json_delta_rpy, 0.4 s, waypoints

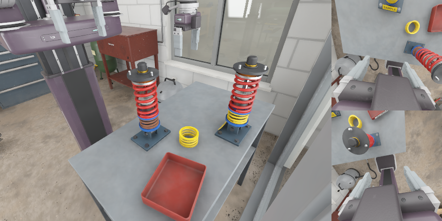R 344 -68 402, 0 0 -100, 0 -100 0, 94. L 456 258 306, 0 0 -100, 0 -100 0, 94. Base. Camera 838 -279 479, -57 59 -57, 74 67 -4

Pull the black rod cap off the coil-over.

{"right": {"position": {"x": 21.5, "y": 22.2, "z": -4.1}, "rotation": {"roll": -0.1, "pitch": 0.1, "yaw": 6.2}, "grip": 0.62}, "left": {"position": {"x": -2.0, "y": -8.5, "z": 4.9}, "rotation": {"roll": 0.0, "pitch": 0.1, "yaw": -6.6}, "grip": 0.57}, "base": {"forward": 0.1, "left": 0.1, "turn_left": 0.0}}
